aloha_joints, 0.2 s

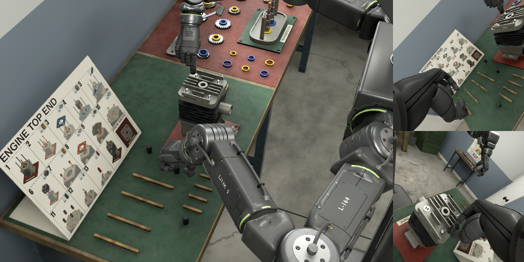R joints 93 27 -94 63 129 -76 -73, 574 -79 1056, 0 0 -100, -25 97 0, 4, tips 13 27 104, 13 49 106, 6 38 53, -9 36 47, -18 35 43. L joints 120 83 -116 128 75 -59 35, 453 290 1072, 0 0 -100, -97 26 0, 11, tips 14 -23 91, 14 -56 92, 5 -36 62, -8 -34 55, -18 -33 50. Torso joints 761. Base. Camera 150 930 1954, 26 -63 -73, -92 -38 1
[2.091, 1.445, -2.018, 2.240, 1.309, -1.031, 0.613, 0.13, 0.014, -0.023, 0.091, 0.014, -0.056, 0.092, 0.005, -0.036, 0.062, -0.008, -0.034, 0.055, -0.018, -0.033, 0.050, 1.628, 0.464, -1.636, 1.106, 2.246, -1.332, -1.268, 0.04, 0.013, 0.027, 0.104, 0.013, 0.049, 0.106, 0.006, 0.038, 0.053, -0.009, 0.036, 0.047, -0.018, 0.035, 0.043, 0.761, 0.000, 0.000, 0.000]

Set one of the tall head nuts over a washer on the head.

[2.091, 1.445, -2.018, 2.240, 1.309, -1.031, 0.613, 0.13, 0.014, -0.023, 0.091, 0.014, -0.056, 0.092, 0.005, -0.036, 0.062, -0.008, -0.034, 0.055, -0.017, -0.033, 0.050, 1.622, 0.484, -1.632, 1.134, 2.246, -1.318, -1.268, 0.00, 0.014, 0.037, 0.101, 0.015, 0.040, 0.102, 0.006, 0.038, 0.053, -0.009, 0.035, 0.047, -0.018, 0.035, 0.043, 0.761, 0.000, 0.000, 0.000]
